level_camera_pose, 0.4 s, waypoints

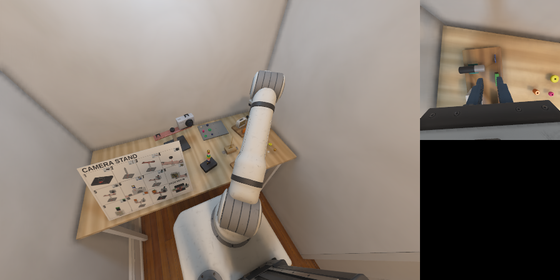R 326 651 774, 19 97 14, 56 1 -83, 26. Base. Camera 774, 0 77 64, 100 0 0
R582663444519597514556501417026 B500500500

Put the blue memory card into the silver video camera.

R593673447521597516557501418026
